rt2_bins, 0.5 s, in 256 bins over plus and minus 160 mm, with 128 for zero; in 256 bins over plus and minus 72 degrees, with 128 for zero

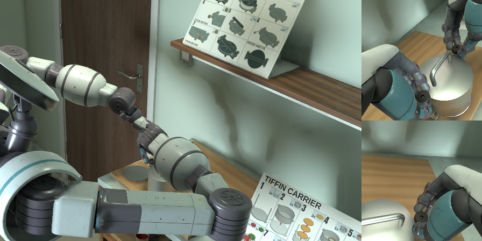R 691 -14 992, 12 23 -96, 87 -49 -1, 17, tips 22 40 153, 34 78 154, 8 77 154. L 683 141 992, -15 -21 -97, -85 52 1, 18, tips 23 -39 153, 35 -78 155, 9 -75 154. Base. Camera -379 -1217 2075, 58 66 -47, 77 -63 7

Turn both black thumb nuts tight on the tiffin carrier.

0 128 128 128 128 128 152 209 128 119 130 129 134 129 128 133 129 127 128 128 129 128 143 209 128 137 130 128 121 129 128 123 128 128 128 128
